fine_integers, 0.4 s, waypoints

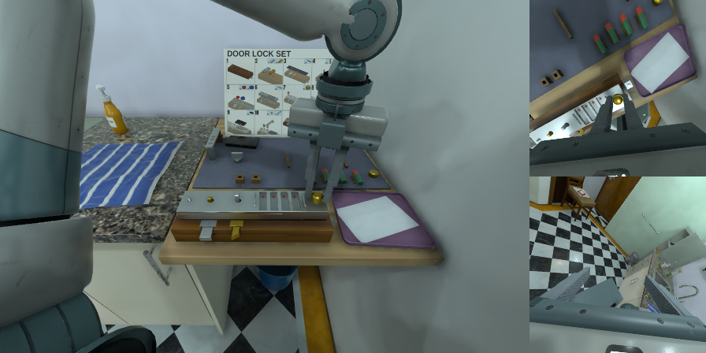R -145 -2 442, -37 78 -51, 60 61 52, 128. L 431 44 84, 0 0 -100, 2 -100 0, 24. Base. Head 22 39. Camera 132 33 349, 72 30 -63, 38 -92 0
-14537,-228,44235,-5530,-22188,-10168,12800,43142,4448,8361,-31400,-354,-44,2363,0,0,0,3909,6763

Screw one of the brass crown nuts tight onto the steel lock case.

-14547,-219,44254,-5526,-22184,-10170,12800,43159,4428,8177,-27504,15207,-33,1176,-4,2,0,3906,6764
